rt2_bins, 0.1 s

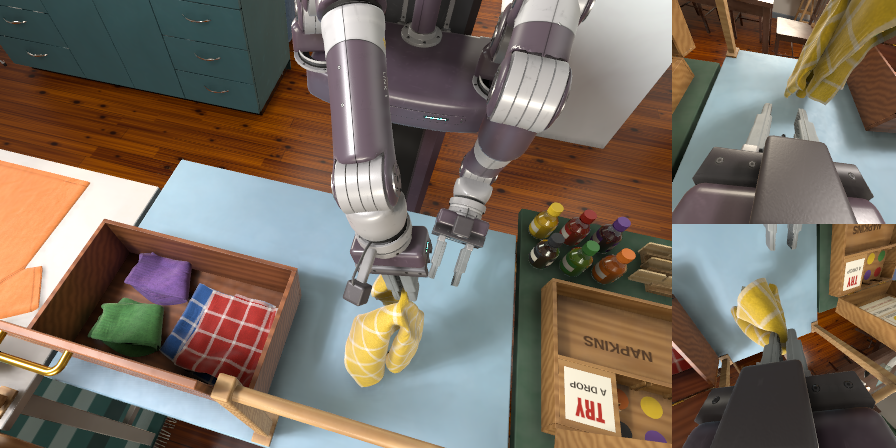R 539 78 1098, 5 35 -93, -1 94 35, 12. L 418 156 944, 89 -9 -45, -9 -100 2, 35. Base. Camera 810 39 1657, -53 -14 -84, -27 96 1

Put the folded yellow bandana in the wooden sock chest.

0 130 128 130 128 128 128 235 127 124 128 128 125 124 161 128 128 128
